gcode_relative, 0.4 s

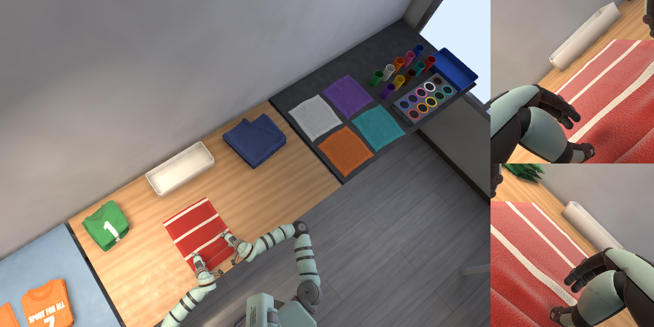R 598 -91 841, 20 10 -97, 98 1 20, 30, tips 12 18 104, 18 61 105, 3 61 105. L 602 75 843, 20 -12 -97, -98 5 -20, 31, tips 12 -17 104, 18 -61 106, 3 -61 105. Base. Camera 329 121 2662, 28 -28 -92, -62 -79 5

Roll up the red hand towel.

T1 G91 G1 X-8.4 Y0.2 Z-3.7 A0.0 B0.0 C0.0 S26.8
T1 M100 (thumb) 0.2 2.9 0.4
T1 M100 (index) 0.0 -2.3 0.0
T1 M100 (middle) 0.0 -1.0 0.0
T2 G91 G1 X-8.7 Y0.8 Z-3.6 A0.5 B0.0 C0.0 S26.6
T2 M100 (thumb) 0.1 -2.7 -0.4
T2 M100 (index) 0.0 3.0 -0.5
T2 M100 (middle) -0.1 1.3 0.0
